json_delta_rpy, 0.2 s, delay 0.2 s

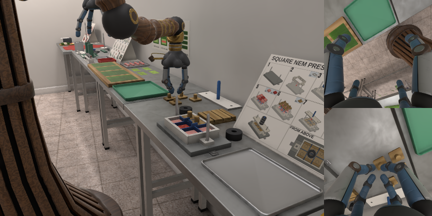R 593 -135 74, -2 -2 -100, 100 0 -2, 28, tips 0 -24 179, 24 0 179, 0 24 179, -24 0 179. L 425 252 325, 0 0 -100, 0 -100 0, 195, tips 0 110 179, 110 0 179, 0 -110 179, -110 0 179. Base. Camera -236 -1057 424, 59 73 -34, 77 -63 -2

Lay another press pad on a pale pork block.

{"right": {"position": {"x": 0.1, "y": 0.2, "z": -1.0}}, "left": {"position": {"x": -0.4, "y": -0.1, "z": 0.2}}}
